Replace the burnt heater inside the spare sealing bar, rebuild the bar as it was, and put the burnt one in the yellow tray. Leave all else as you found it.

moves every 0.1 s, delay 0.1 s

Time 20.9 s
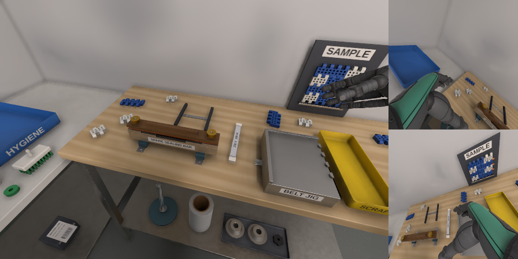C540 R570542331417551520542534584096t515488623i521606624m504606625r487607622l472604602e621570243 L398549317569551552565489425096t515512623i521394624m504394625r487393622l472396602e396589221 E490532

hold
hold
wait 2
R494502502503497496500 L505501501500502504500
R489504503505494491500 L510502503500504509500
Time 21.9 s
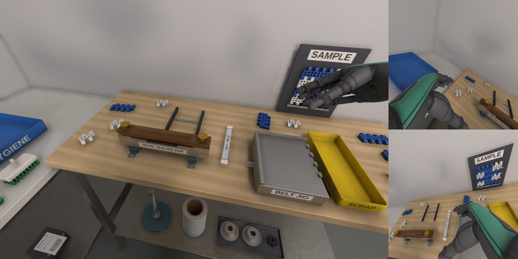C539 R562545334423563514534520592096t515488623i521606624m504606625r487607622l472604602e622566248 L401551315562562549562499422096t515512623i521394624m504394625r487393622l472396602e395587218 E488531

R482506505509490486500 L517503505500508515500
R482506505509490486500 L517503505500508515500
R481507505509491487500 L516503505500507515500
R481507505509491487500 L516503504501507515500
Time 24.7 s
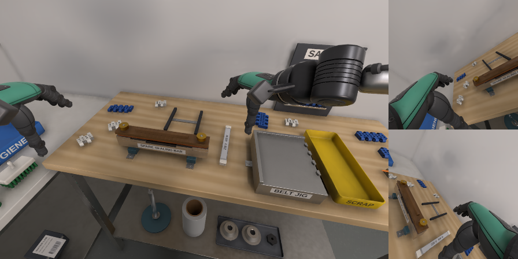C539 R529559344486594531463466586096t515488623i521606624m504606625r487607622l472604602e618514265 L429559323500594534499534406096t515512623i521394624m504394625r487393622l472396602e382570229 E488531

B521552439
B523557434
B523557433
B522554436
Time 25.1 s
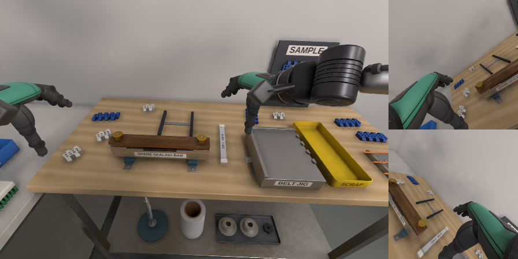C539 R530559344486594531463466586096t515488623i521606624m504606625r487607622l472604602e620514265 L429560323500594534500534406096t515512623i521394624m504394625r487393622l472396602e384570229 E488531

B519547443
B515538454
B510526469
B505513485
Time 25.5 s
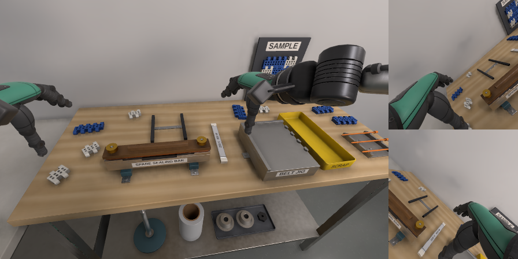C539 R530559344486594531462466586096t515488623i521606624m504606625r487607622l472604602e619514264 L429560323500594534500534406096t515512623i521394624m504394625r487393622l472396602e383570231 E488531

hold
hold
hold
hold
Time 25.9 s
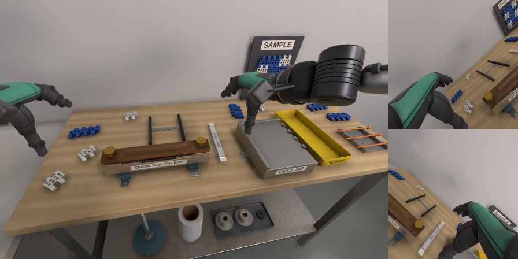C539 R530559344486594531463466586096t515488623i521606624m504606625r487607622l472604602e620514265 L429560323500594534500534406096t515512623i521394624m504394625r487393622l472396602e384570229 E488531

hold
hold
Re503511502
Re505521504
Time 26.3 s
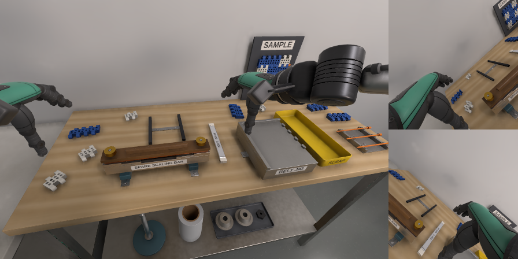C539 R530559344486594531463466586096t515488623i521606624m504606625r487607622l472604602e620514265 L429560323500594534500534406096t515512623i521394624m504394625r487393622l472396602e384570229 E488531

Re504520504
Re503517503
Re502515503
Re501513503
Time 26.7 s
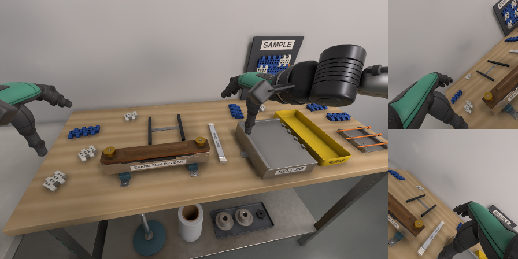C539 R530559344486594531463466586096t515488623i521606624m504606625r487607622l472604602e621521266 L429559323500594534500534406096t515512623i521394624m504394625r487393622l472396602e384570229 E488531

Re502512502
Re501510502
R501500500e501510502
Re501510502
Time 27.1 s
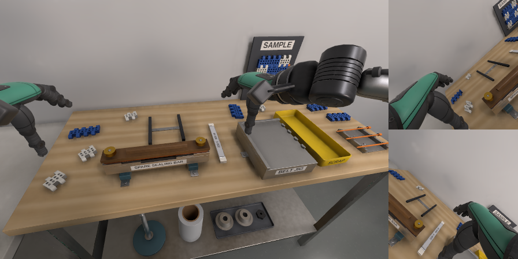C539 R530560344486594531463466586096t515488623i521606624m504606625r487607622l472604602e621527268 L429560323500594534500534406096t515512623i521394624m504394625r487393622l472396602e384570229 E488531

hold
R500499500e500509502 Le500501500
Re500507502
hold
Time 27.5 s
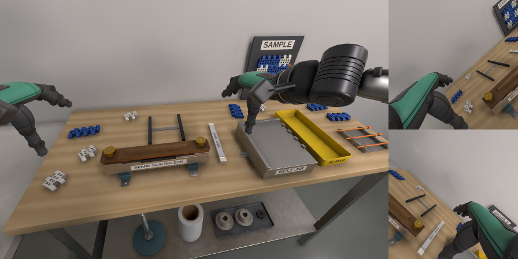C539 R530559344486594531463466586096t515488623i521606624m504606625r487607622l472604602e622530268 L429559323500594534500534406096t515512623i521394624m504394625r487393622l472396602e384570229 E488531

hold
hold
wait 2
R502500500500501499500
R505500501
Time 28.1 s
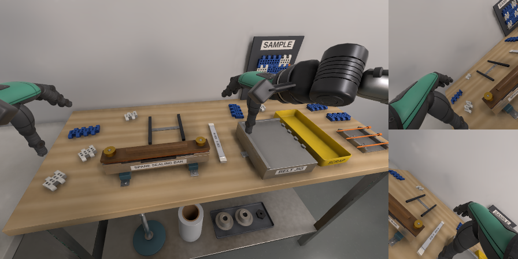C539 R530559344486594531463466586096t515488623i521606624m504606625r487607622l472604602e622531268 L429559323500594534500534406096t515512623i521394624m504394625r487393622l472396602e384570229 E488531

R507499502501501499500
R509499503501502499500
R511499503501503499500
R512499503500503499500e503497494 Le500499500
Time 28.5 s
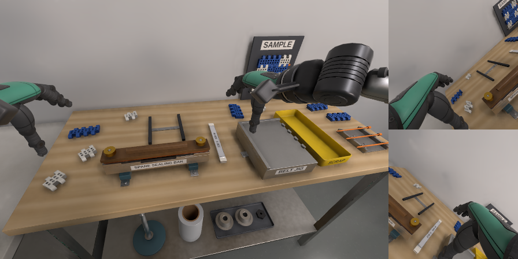C539 R533559345488594532464466587096t515488623i521606624m504606625r487607622l472604602e622531267 L429559323500594534500534406096t515512623i521394624m504394625r487393622l472396602e384570229 E488531

R514499504500504498500e503497493
R516498504501504498500e502500492
R517500504501505499500e504502491
R518499504500505499500e504501490
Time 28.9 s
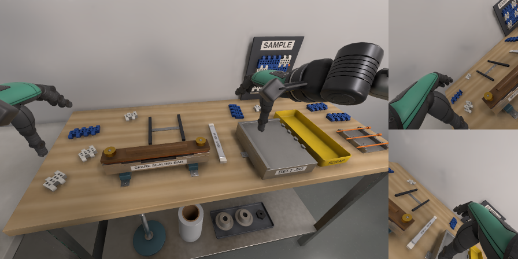C539 R539559347492594533468466589096t515488623i521606624m504606625r487607622l472604602e624531264 L429560323500594534500534406096t515512623i521394624m504394625r487393622l472396602e384570229 E488531

R519499503500505499500e504502490 Le500501501
R518500503500504500500e504505491
R517500503500505501500
R516501503500505501500
